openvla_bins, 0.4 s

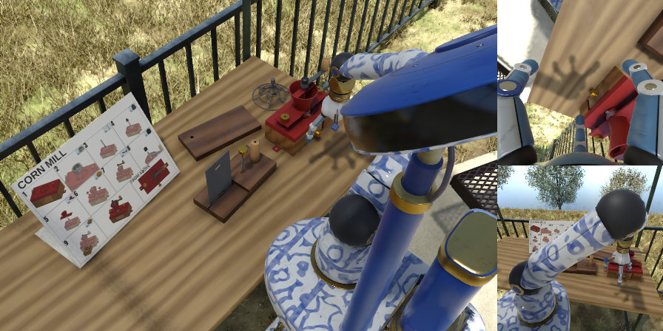R 252 -98 1482, 1 63 77, -75 -51 42, 136, tips 0 -76 146, 66 38 147, -66 38 147. Base. Camera 1233, 0 -64 -77

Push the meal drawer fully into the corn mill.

done
